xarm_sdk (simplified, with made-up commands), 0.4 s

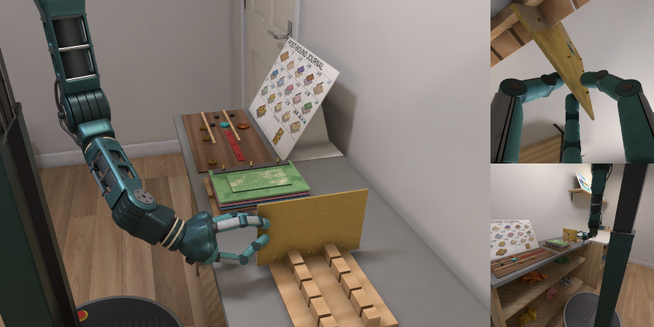R 406 -303 104, 100 0 0, 0 50 86, 23, tips 0 -20 152, 18 10 153, -17 10 152. Base. Camera 212 -948 630, 21 84 -49, 97 -25 0
arm.set_servo_cartesian([405.5, -303.3, 104.2, 90.0, 30.2, 89.9])
arm.set_gripper_position(135)
arm.move_thumb(0.0, -20.0, 152.2)
arm.move_index(17.5, 10.1, 152.5)
arm.move_middle(-17.2, 9.9, 152.2)
base.move(0.0, 0.0, 0.0)

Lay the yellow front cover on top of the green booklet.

arm.set_servo_cartesian([405.2, -302.9, 104.3, 90.0, 30.2, 89.9])
arm.set_gripper_position(76)
arm.move_thumb(0.0, -16.0, 152.2)
arm.move_index(11.6, 6.6, 152.6)
arm.move_middle(-13.2, 7.9, 152.2)
